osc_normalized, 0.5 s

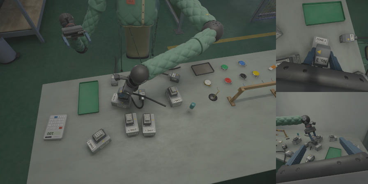R 635 -321 269, 85 51 -10, 52 -84 17, 110. L 867 -76 121, -11 -46 -88, -97 23 0, 42. Camera 1344 15 875, -53 -1 -85, 0 100 -1

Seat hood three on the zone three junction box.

[-0.005, -0.001, 0.003, 0.000, 0.000, 0.000, -1.00, -0.004, 0.003, -0.100, 0.000, 0.000, 0.000, 0.42]
